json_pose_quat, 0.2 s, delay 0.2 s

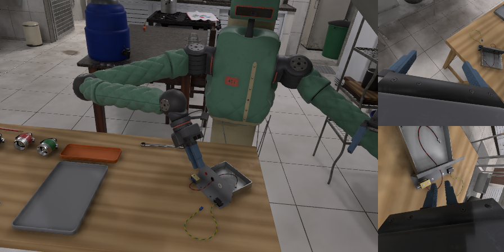R 745 -86 78, 39 53 -75, 50 57 66, 19. L 798 355 243, 62 -44 -65, -63 -77 -9, 110. Camera 1420 5 621, -84 -16 -51, -22 97 6
{"right": {"position": [0.745, -0.086, 0.078], "rotation": [0.100, 0.320, 0.880, 0.336], "gripper": 0.019}, "left": {"position": [0.798, 0.355, 0.243], "rotation": [0.104, 0.848, -0.323, 0.408], "gripper": 0.110}}

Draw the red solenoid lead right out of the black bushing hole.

{"right": {"position": [0.768, -0.050, 0.035], "rotation": [0.117, 0.297, 0.890, 0.324]}, "left": {"position": [0.798, 0.355, 0.242], "rotation": [0.103, 0.847, -0.323, 0.408]}}
